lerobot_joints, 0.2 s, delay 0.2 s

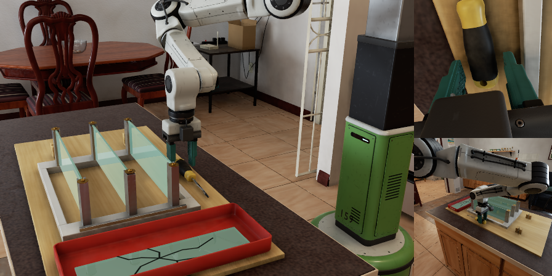R joints 52 83 -128 134 56 -70 2, 667 35 41, 0 0 -100, 100 -1 0, 48. Torso joints 559. Base. Camera 1110 1123 551, -40 -85 -35, -90 43 1
{"j1.pos": 51.7, "j2.pos": 82.8, "j3.pos": -128.2, "j4.pos": 134.4, "j5.pos": 56.4, "j6.pos": -69.6, "j7.pos": 2.2, "grip.pos": 51, "t1.pos": 559.1, "forward.pos": 0.0, "left.pos": 0.0, "turn_left.pos": 0.0}

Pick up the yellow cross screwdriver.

{"j1.pos": 51.4, "j2.pos": 81.4, "j3.pos": -129.4, "j4.pos": 132.9, "j5.pos": 54.9, "j6.pos": -69.1, "j7.pos": 2.0, "grip.pos": 47, "t1.pos": 559.1, "forward.pos": 0.1, "left.pos": 0.0, "turn_left.pos": 0.0}
